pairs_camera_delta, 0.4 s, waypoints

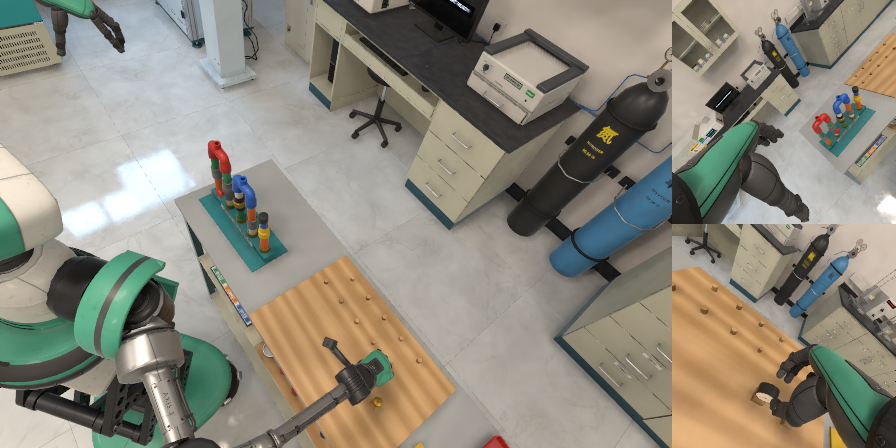R 80 387 987, -14 56 82, 79 -44 44, 30, tips 15 24 124, 24 69 125, 7 69 125, -10 40 66, -22 39 60. L -550 -394 835, -15 55 82, -91 24 -33, 96, tips 15 12 123, 21 -106 124, 4 -106 125, -13 -107 122, -28 -104 102. Base. Camera 1111, 15 -56 -82

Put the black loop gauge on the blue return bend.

R: position x=-3 y=+16 z=+26 grip=-13 thumb thumb_x=-1 thumb_y=+7 thumb_z=+0 index index_x=+0 index_y=-7 index_z=+0 middle middle_x=+0 middle_y=-8 middle_z=+0 little little_x=+0 little_y=+0 little_z=+0 | L: position x=+0 y=+0 z=+0
